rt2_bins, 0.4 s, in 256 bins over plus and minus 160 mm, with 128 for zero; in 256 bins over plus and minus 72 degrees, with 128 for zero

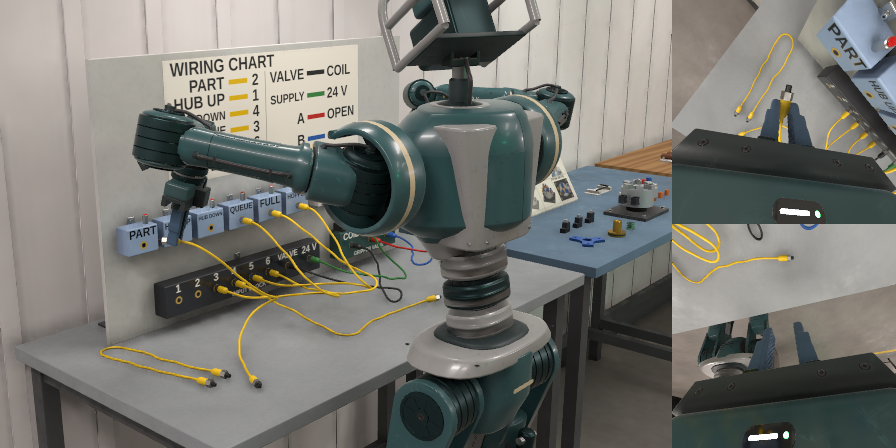R 299 -308 277, -26 0 -97, 1 -100 0, 28. L 506 252 245, 22 14 -97, 52 -85 0, 12. Base. Camera -870 1281 723, 66 -71 -26, -73 -68 -1

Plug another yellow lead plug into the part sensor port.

0 128 128 128 128 128 128 191 159 122 114 128 128 86 255 128 128 128
